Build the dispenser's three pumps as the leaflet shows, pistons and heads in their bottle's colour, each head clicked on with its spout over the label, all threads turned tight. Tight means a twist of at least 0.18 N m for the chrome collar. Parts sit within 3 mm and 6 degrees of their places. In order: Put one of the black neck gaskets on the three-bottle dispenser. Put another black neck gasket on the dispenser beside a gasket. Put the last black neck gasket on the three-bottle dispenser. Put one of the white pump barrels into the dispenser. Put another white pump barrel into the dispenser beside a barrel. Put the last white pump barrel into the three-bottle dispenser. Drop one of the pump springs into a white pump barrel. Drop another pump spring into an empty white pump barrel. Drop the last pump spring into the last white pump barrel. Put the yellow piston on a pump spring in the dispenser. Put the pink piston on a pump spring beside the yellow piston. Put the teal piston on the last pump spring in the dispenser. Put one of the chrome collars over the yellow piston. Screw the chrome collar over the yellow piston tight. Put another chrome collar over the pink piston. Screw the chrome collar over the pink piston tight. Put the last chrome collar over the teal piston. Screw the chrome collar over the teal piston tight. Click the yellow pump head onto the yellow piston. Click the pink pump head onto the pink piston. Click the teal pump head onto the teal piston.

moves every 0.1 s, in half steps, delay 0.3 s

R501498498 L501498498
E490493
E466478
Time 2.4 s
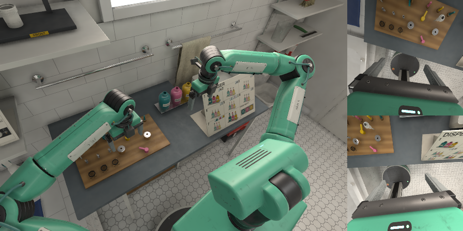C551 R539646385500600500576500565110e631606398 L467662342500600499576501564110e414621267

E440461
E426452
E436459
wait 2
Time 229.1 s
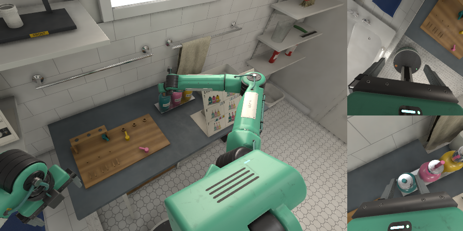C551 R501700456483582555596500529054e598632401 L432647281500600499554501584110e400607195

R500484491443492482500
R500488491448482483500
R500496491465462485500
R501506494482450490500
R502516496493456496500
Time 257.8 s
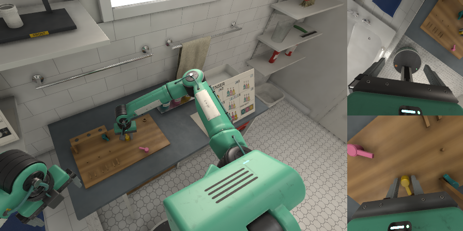C551 R452733388499600499403499476025e535636404 L432647281500600499554501584110e400607195

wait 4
R501500498
hold
hold
R505470503500496500500
R511442509500490500500e520468504
R527426526500472500500
R545428543500454500500
R558440557500440500500
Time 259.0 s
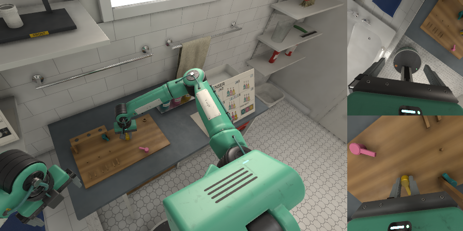C551 R452729388499600499403499474023e536635404 L432647281500600499554501584110e400607195

R562456562500434500500
R564466563500432500500
R563466564500432500500
R563466564500432500500e564494501
R564466563501430498500e563494498
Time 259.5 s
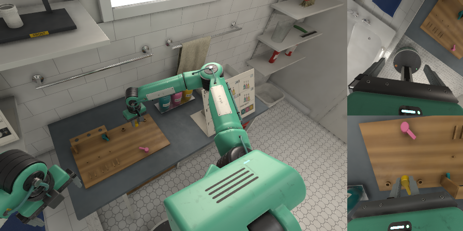C551 R465714402499600499427499432023e552628407 L432647281500600499554501584110e400607195

R564464563502430501500e557498497
R564464563500432500500
R564464563500432500500
R563466564501430498500
R563466564503430499500
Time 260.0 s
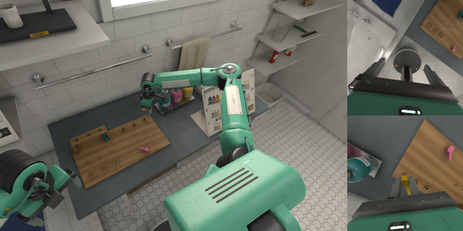C551 R482705420499600499482499402023e571628407 L432647281500600499554501584110e400607195

R564464563502432501500
R564464563500432500500
R562464562500432500500
R562466562501430498500e522498494
R564464563503430499500e519494495
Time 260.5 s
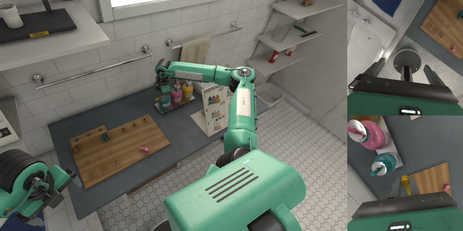C551 R499696438499600500544500410023e586629405 L432647281500600499554501584110e400607195

R562464562502432501500
R564466563500432500500
R563464564501430498500
R564464563501430498500
R562464562502432501500
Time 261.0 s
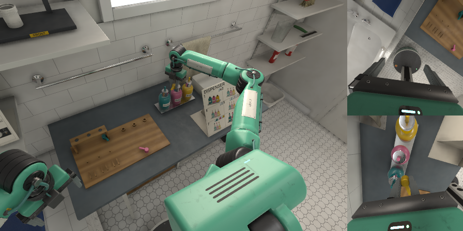C551 R516687455499600500588501453023e594629403 L432647281500600499554501584110e400607195

R562468562502432501500
R561484559503434499500
R553506552501440498500
R534530533501460498500
R515542515503482499500
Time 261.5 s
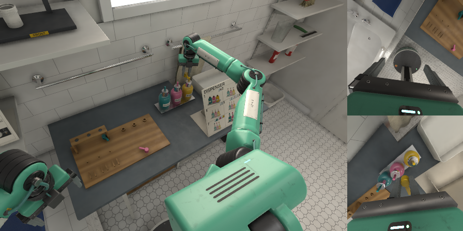C551 R532679473498600500599502515023e595629402 L432647281500600499554501584110e400607195

R504530500502494501500
R502508496
R500496496500500500500
hold
hold
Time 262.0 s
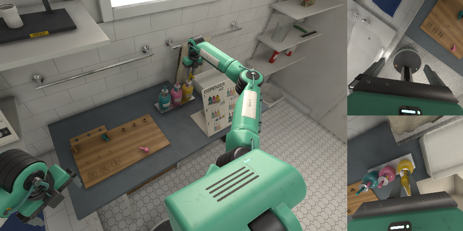C551 R539687480499600500592501539023e594631403 L432647281500600499554501584110e400607195

R501500498
R502502496
R502510496
R502518496e496498500
R502522496e495500502
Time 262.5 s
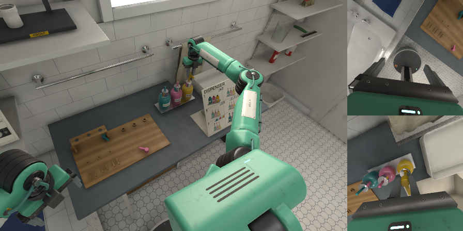C551 R539687480499600500592501539023e594631403 L432647281500600499554501584110e400607195

R502524496e496500500
R502530496501498498500
R503536499
R503530499498500499500
hold
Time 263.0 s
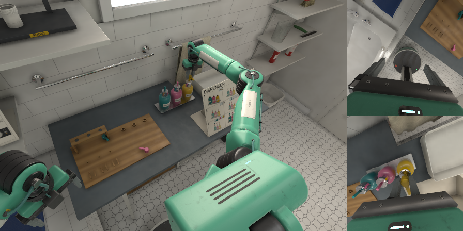C551 R539690479498600501592501539023e594631403 L432647281500600499554501584110e400607195

hold
hold
R505518498
R505508498
R503498499
R504490497
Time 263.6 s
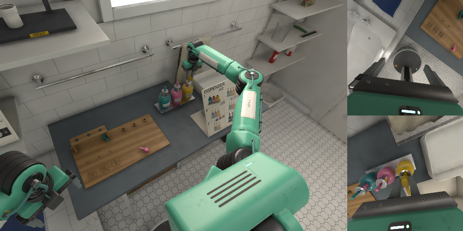C551 R539691479499600501592500539023e593631403 L432647280500600500554500584110e400607195

R502488496
hold
hold
hold
R503500495496498495507
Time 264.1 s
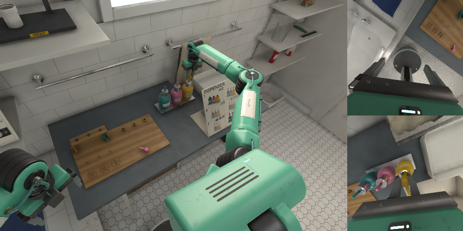C551 R539691480499600500592501539023e594631403 L432647281500600499554501584110e400607195

R504506493490496492500
hold
hold
R503502495498500499500
R505502496498500499515
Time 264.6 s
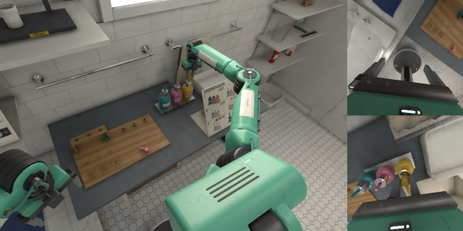C551 R539691479502600497591499541023e591630403 L432647281500600499554501584110e400607195

hold
R499492497
R497466496
R496444491500504500500
R482448463500520500500
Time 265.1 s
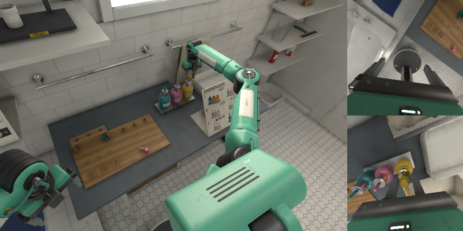C551 R540692479503600496591499541038e591630404 L432647281500600499554501584110e400607195

R466470433500536500497
R456498414500548500500
R450518404502554501500
R449528403502556501500
R449528401499556502500
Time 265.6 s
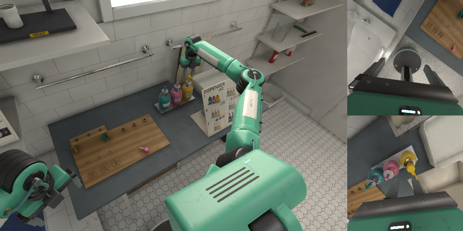C551 R534683470502600496597499524035e594629402 L432647281500600499554501584110e400607195

R448528400499556502500
R449528401500556500500
R447528402500556500500e496496500
R449530403500556500500e491496504
R449528401502556501500e484492505
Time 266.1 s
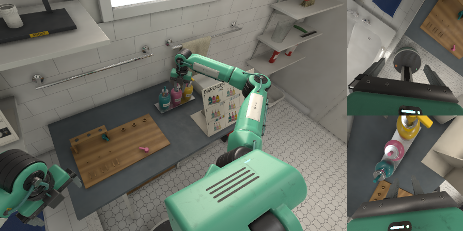C551 R520690445500600497596499473035e602633400 L432647281500600499554501584110e400607195

R449528401500556500500e476494510
R449526403500556500500e468492512
R450530404500556500500
R449526406502556501500
R449526403500556500500
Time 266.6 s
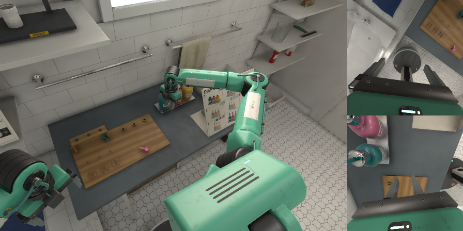C551 R507698419499600498570499428035e599632401 L432647281500600499554501584110e400607195

R450526404500556500500
R450528404500556500500e422486516
R450528404501556498500
R449528406501554498500
R454542413500550500500
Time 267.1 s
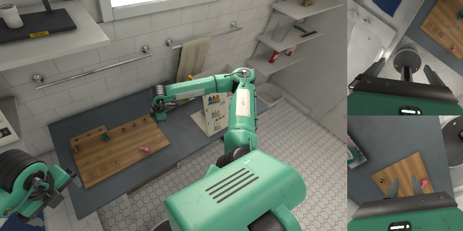C551 R493706394499600499525500403035e586630405 L432647281500600499554501584110e400607195

R464556425500544500500e413512504
R478562453500528500500e437518502
R491556479499512502500e462522499
R499534493
hold
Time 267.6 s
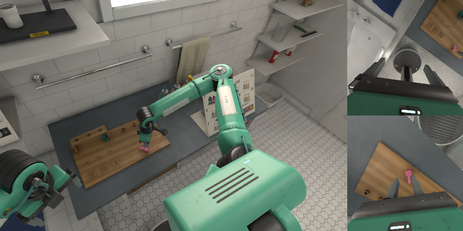C551 R481718371500600500481500402035e563630408 L432647281500600499554501584110e400607195

R501500498500500500500
hold
R500500500
R503514499
R504530497
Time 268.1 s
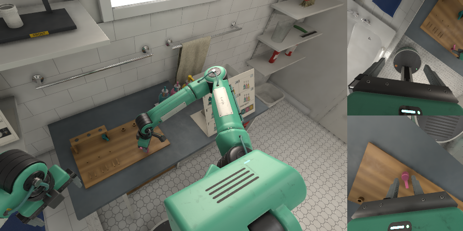C551 R481725370500600499479499402035e558633408 L432647281500600499554501584110e400607195

R502536496
R501532498
R501518498
hold
hold
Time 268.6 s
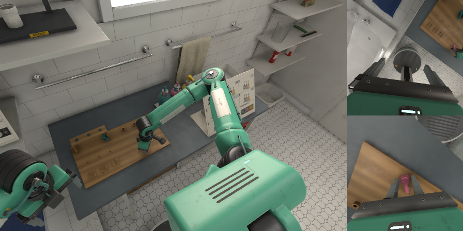C551 R481730370500600499479499402035e557635408 L432647281500600499554501584110e400607195

R501498498500500500465
hold
hold
hold
hold
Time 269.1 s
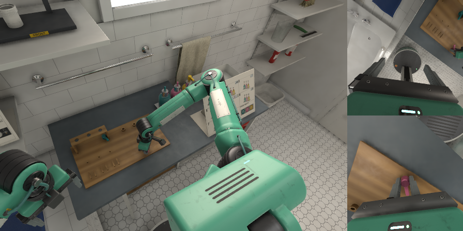C551 R481733370500600499479499402023e556637408 L432647281500600499554501584110e400607195

hold
R503468504500498500500
R507436513500490500500e527470501
R518422537500472500500e550464500
R528426561500454500500e567472498
R535438581500442500500e574484495
R538450592500434500500e575492493
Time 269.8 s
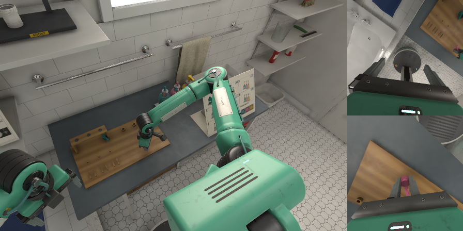C551 R482724372500600499485499401023e559634408 L432647281500600499554501584110e400607195

R543456597500430500500e569498490
R543458597503430499500e563498489
R541458596503430499500e551502490
R539456595501430498500e544502490
R539456595500430500500e533498491
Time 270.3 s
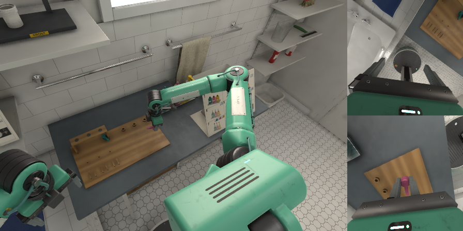C551 R491710396499600499540499408023e580629406 L432647281500600499554501584110e400607195

R539456595502430501500
R541456596503430499500
R541456596501430498500
R539456595501430498500
R539456595502430501500
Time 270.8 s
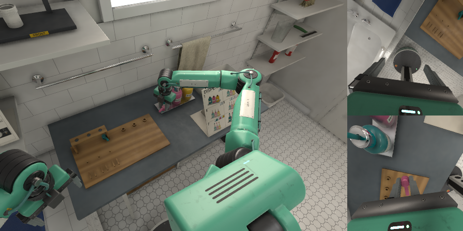C551 R502699422499600500587501451023e592630403 L432647281500600499554501584110e400608195

R539456595502430501500
R541456596503428499500e484486505
R539456595503428499500e476482507
R537462589503434499500e474484506
R528492566503450499500
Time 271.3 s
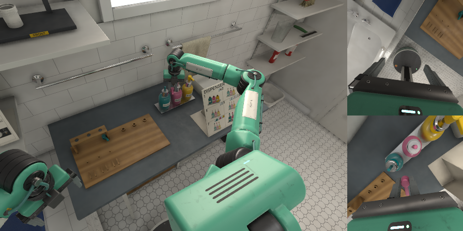C551 R513687449499600500599501513023e595630402 L432647281500600499554501584110e400607195

R518522537503470499500
R507522516501486498500
R501506503
hold
R500498496502500501500
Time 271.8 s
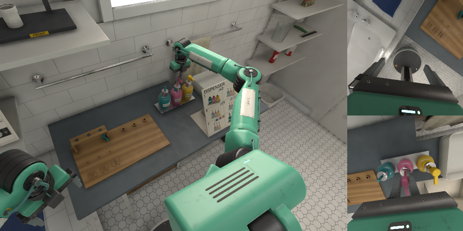C551 R520685467499600501583501555023e591628403 L432647281500600499554501584110e400607195

hold
hold
hold
hold
R500494496
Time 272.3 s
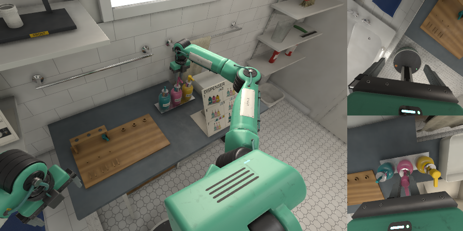C551 R520686467499600501583500556023e590628403 L432647281500600499554501584110e400607195

hold
R499496497
hold
hold
hold
R500502496
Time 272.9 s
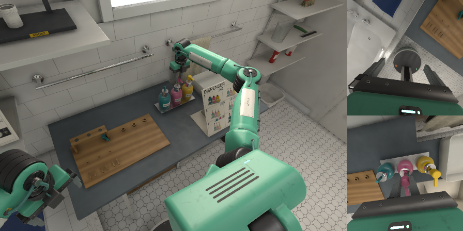C551 R520686467499600501583500556023e590628404 L432647281500600499554501584110e400607195

R500508496500498500500
R499514497
R499520497
R499522497
R502526496
R502530496
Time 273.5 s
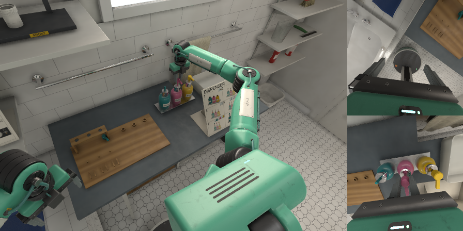C551 R519688467499600501583500556023e590629404 L432647281500600499554501584110e400607195

R504536497
R503530499
hold
hold
R503518499
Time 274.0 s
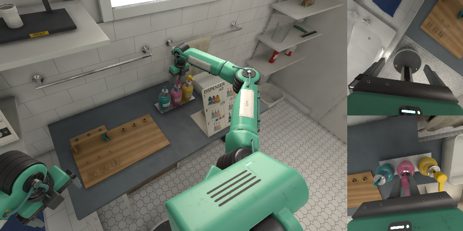C551 R519691467498600502583500556023e589629404 L432647280500600500554500584110e400607195

R504506497
R504496497
R504488497
R502486496
hold
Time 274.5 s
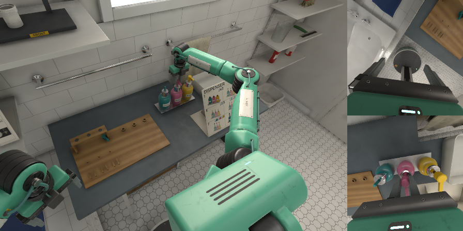C551 R519691467499600501582500557023e589630404 L432647281500600499554501584110e400608195

hold
hold
R501498494493500496507
R502504492487500491500
R502504492489500491500
R503502495
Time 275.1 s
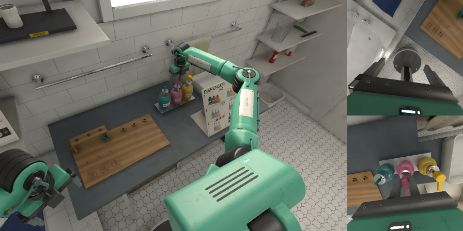C551 R519690467499600501583501557023e590629404 L432647281500600499554501584110e400607195

hold
R503500495498500499515
hold
R501494498500500500500
R501470498
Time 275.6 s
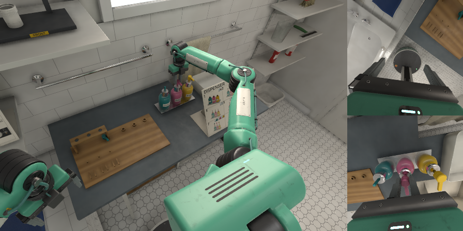C551 R520691467503600495582500557023e586629405 L432647281500600499554501584110e400607195

R497446494500500500506
R476448473502500501500e496482498
R454464452505500503500e498486499
R437490436505500503500e493492501
R430512429505500503500e487498502
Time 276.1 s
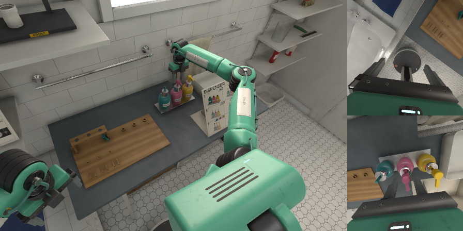C551 R519686466503600494582501557044e586628405 L432647281500600499554501584110e400607195

R424522426506500506500e482496504
R424524426506500506500
R427522425506500506500
R427522425504500505500
R426522427504502505500
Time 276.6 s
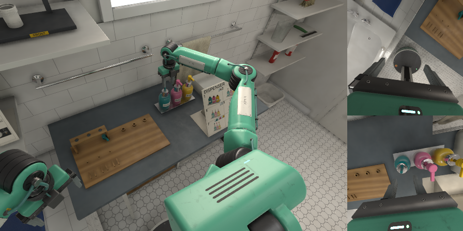C551 R503685450500600499583500557044e584626405 L432647281500600499554501584110e400607195

R424522426507502504500
R424522426507500504500e444494506
R426522427506500506500e441490504
R426522427506500506500e437490502
R426520427506500506500
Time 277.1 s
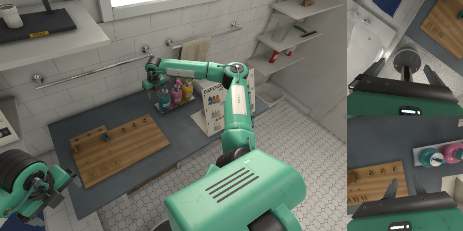C551 R483692431497600504583500556044e575625406 L432647281500600499554501584110e400607195

R426522427506500506500
R427522425506500506500
R427522425507500504500
R426522427505500503500e411498487
R425522429504500505500e411496483
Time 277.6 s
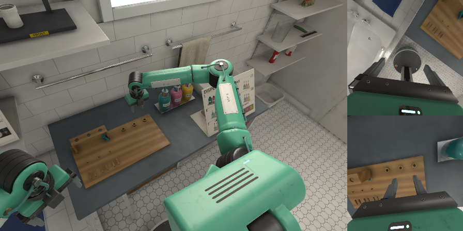C551 R463698412493599510583501555044e558623407 L432647281500600499554501584110e400607195

R426522427506500506500
R429522426506500506500
R428524428506500506500
R432538437506500506500
R443556450505500503500
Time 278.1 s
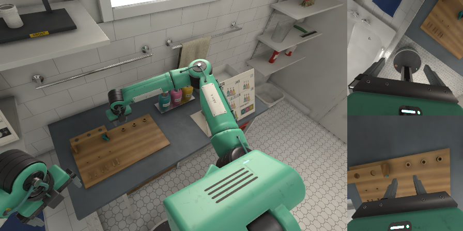C551 R442705392489598516583500555044e536623403 L432647281500600499554501584110e400607195

R465560472
R484552491
R496530500
R502510501
hold
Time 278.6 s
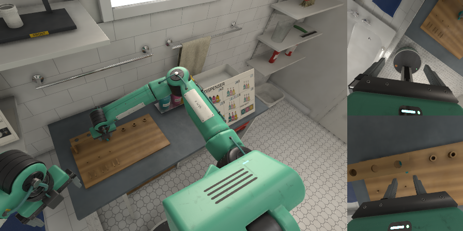C551 R426717378487597520583500555044e516630396 L432647281500600499554501584110e400607195

hold
hold
hold
R502498501
R504498502
hold
